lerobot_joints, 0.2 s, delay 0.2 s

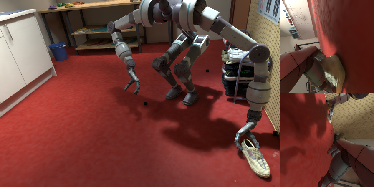R joints 50 76 -70 126 -69 -20 47, 473 -244 246, 75 0 -66, 0 100 0, 108, tips 21 -7 153, 30 122 155, 5 122 154. L joints 28 62 -57 62 -104 -59 112, 376 732 49, 64 61 -46, -69 72 -1, 98, tips 21 1 153, 30 -117 155, 6 -118 154. Torso joints 50. Base. Camera 1486 891 1109, -61 -61 -51, -66 74 -11
{"right_j1.pos": 49.6, "right_j2.pos": 75.9, "right_j3.pos": -70.4, "right_j4.pos": 125.6, "right_j5.pos": -69.1, "right_j6.pos": -19.8, "right_j7.pos": 47.2, "right_grip.pos": 91, "right_thumb_x.pos": 21.2, "right_thumb_y.pos": -6.5, "right_thumb_z.pos": 153.3, "right_index_x.pos": 29.8, "right_index_y.pos": 122.4, "right_index_z.pos": 154.8, "right_middle_x.pos": 5.4, "right_middle_y.pos": 122.3, "right_middle_z.pos": 154.5, "left_j1.pos": 27.7, "left_j2.pos": 62.2, "left_j3.pos": -56.8, "left_j4.pos": 61.9, "left_j5.pos": -103.7, "left_j6.pos": -59.5, "left_j7.pos": 112.0, "left_grip.pos": 83, "left_thumb_x.pos": 21.2, "left_thumb_y.pos": 1.1, "left_thumb_z.pos": 153.5, "left_index_x.pos": 30.1, "left_index_y.pos": -117.5, "left_index_z.pos": 155.1, "left_middle_x.pos": 5.9, "left_middle_y.pos": -117.7, "left_middle_z.pos": 154.5, "t1.pos": 50.4, "forward.pos": 0.0, "left.pos": 0.0, "turn_left.pos": 0.0}

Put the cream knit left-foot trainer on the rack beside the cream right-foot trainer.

{"right_j1.pos": 49.6, "right_j2.pos": 75.9, "right_j3.pos": -70.4, "right_j4.pos": 125.5, "right_j5.pos": -69.2, "right_j6.pos": -19.8, "right_j7.pos": 47.3, "right_grip.pos": 91, "right_thumb_x.pos": 21.2, "right_thumb_y.pos": -6.5, "right_thumb_z.pos": 153.3, "right_index_x.pos": 29.8, "right_index_y.pos": 122.3, "right_index_z.pos": 154.8, "right_middle_x.pos": 5.5, "right_middle_y.pos": 122.5, "right_middle_z.pos": 154.5, "left_j1.pos": 28.3, "left_j2.pos": 61.1, "left_j3.pos": -57.0, "left_j4.pos": 60.3, "left_j5.pos": -104.3, "left_j6.pos": -59.1, "left_j7.pos": 112.6, "left_grip.pos": 70, "left_thumb_x.pos": 21.6, "left_thumb_y.pos": 1.8, "left_thumb_z.pos": 153.1, "left_index_x.pos": 30.1, "left_index_y.pos": -101.1, "left_index_z.pos": 155.0, "left_middle_x.pos": 5.9, "left_middle_y.pos": -100.0, "left_middle_z.pos": 154.5, "t1.pos": 50.4, "forward.pos": -0.1, "left.pos": -0.3, "turn_left.pos": 0.0}
